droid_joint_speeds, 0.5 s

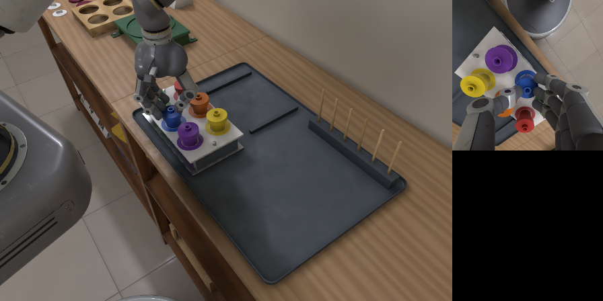R joints 21 58 48 118 -83 47 -56, 481 164 118, -2 3 -100, -49 87 3, 20, tips 0 -22 174, 30 21 178, 0 22 178, -30 21 178. Torso joints 935. Camera 51 -412 690, 50 47 -73, 63 -77 -6

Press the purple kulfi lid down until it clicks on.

[0.31, -0.18, 0.06, 0.23, 0.05, -0.05, -0.15, 0.86, 0.000, -0.012, 0.005, 0.000, 0.009, 0.003, 0.000, 0.007, 0.003, 0.000, 0.006, 0.002, 0.003]
